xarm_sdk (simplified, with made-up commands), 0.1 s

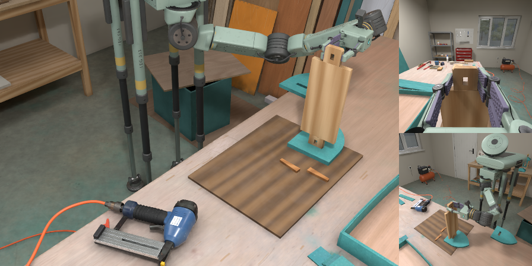R 790 192 346, 32 -95 -5, -95 -32 0, 50. Base. Camera 1560 -692 884, -70 40 -59, 50 87 0
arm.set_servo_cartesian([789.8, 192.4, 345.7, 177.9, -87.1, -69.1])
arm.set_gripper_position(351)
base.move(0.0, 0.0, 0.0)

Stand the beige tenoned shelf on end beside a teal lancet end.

arm.set_servo_cartesian([789.8, 192.5, 345.7, 177.8, -87.1, -69.1])
arm.set_gripper_position(508)
base.move(-0.2, 0.0, 0.0)
